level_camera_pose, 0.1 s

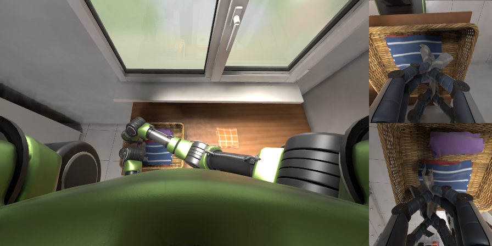R -299 864 208, 2 100 -6, 99 -1 13, 0, tips 0 -5 145, 12 11 145, -12 8 147. L -296 864 131, 2 99 13, -99 0 14, 0, tips 0 5 144, 12 -9 144, -12 -6 147. Base. Head 0 69. Camera 1071, 0 93 36, 100 0 0
R425716302502600494599499513000t500500500i500500500m500500500 L426716283502599513401500514000t500500500i500500500m500500500 B500500500 E500500

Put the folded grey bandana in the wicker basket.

R425722302500600493599501512000t500520488i500486494m500482491 L426722283500599512401499513000t500482490i500510496m500518491
